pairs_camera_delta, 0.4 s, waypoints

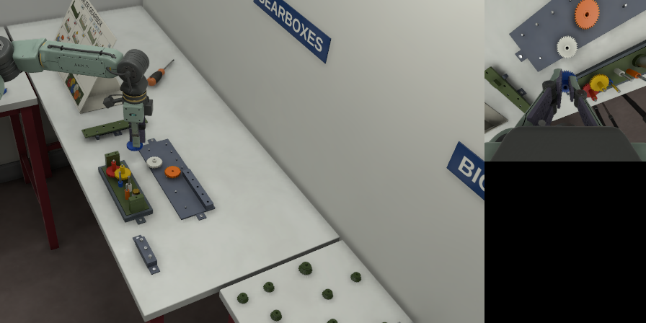R -304 -64 1581, -9 74 66, -1 67 -75, 11. Base. Camera 1921, 9 -75 -66

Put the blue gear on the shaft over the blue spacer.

position x=-20 y=+47 z=-90 rotation rx=+0.7 ry=-6.0 rz=-5.3 grip=-2 | base forward=+0 left=+0 turn_left=+0.0
